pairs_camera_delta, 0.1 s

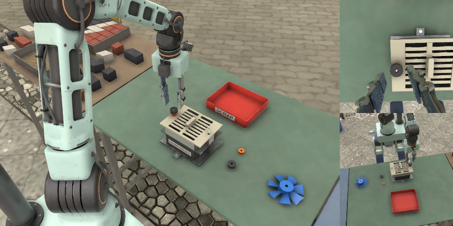R 10 -42 1003, 6 73 68, 88 28 -38, 42. Base. Camera 812, -6 -73 -68

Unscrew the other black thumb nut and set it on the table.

position x=+0 y=+1 z=+2 rotation rx=+0.0 ry=-0.1 rz=-0.1
